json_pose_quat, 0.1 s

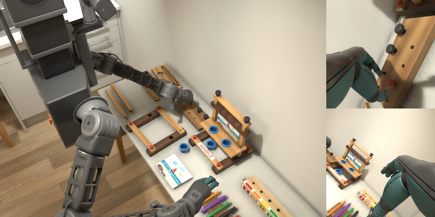R 236 -562 372, 39 14 -91, 86 30 41, 96, tips 15 -12 123, 21 106 124, 4 106 125, -13 107 122. L 606 64 70, 14 40 -91, -94 34 0, 22, tips 15 -21 124, 15 -73 126, 6 -43 74, -10 -40 66. Base. Camera -114 -946 1366, 34 59 -73, 85 -53 -3
{"right": {"position": [0.236, -0.562, 0.372], "rotation": [0.122, 0.564, 0.798, 0.172], "gripper": 0.096, "thumb": [0.015, -0.012, 0.123], "index": [0.021, 0.106, 0.124], "middle": [0.004, 0.106, 0.125], "ring": [-0.013, 0.107, 0.122]}, "left": {"position": [0.606, 0.064, 0.070], "rotation": [0.177, -0.560, 0.800, 0.125], "gripper": 0.022, "thumb": [0.015, -0.021, 0.124], "index": [0.015, -0.073, 0.126], "middle": [0.006, -0.043, 0.074], "ring": [-0.010, -0.040, 0.066]}, "base": [0.000, 0.000, 0.000]}

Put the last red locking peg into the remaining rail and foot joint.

{"left": {"position": [0.605, 0.063, 0.059], "gripper": 0.017, "thumb": [0.015, -0.024, 0.124], "index": [0.015, -0.069, 0.126], "ring": [-0.010, -0.039, 0.066]}}
